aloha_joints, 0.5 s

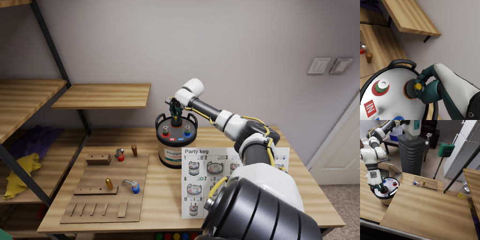R joints 8 66 81 54 -59 18, 444 -650 240, -1 0 -100, 92 -40 -1, 13, tips 15 34 124, 24 61 126, 6 62 124, -10 41 60, -21 40 54. Torso joints 436. Base. Head -56 38. Camera 40 -78 772, 44 -65 -62, -83 -56 0
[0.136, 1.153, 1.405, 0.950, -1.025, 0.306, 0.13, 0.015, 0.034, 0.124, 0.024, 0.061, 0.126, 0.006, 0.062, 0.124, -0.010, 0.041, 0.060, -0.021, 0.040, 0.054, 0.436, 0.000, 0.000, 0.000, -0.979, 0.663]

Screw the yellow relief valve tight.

[0.487, 0.765, 1.252, 0.082, -1.567, 1.143, 0.00, 0.017, 0.039, 0.123, 0.023, 0.056, 0.124, 0.006, 0.060, 0.123, -0.010, 0.042, 0.057, -0.021, 0.042, 0.051, 0.436, 0.000, 0.000, 0.000, -0.978, 0.663]
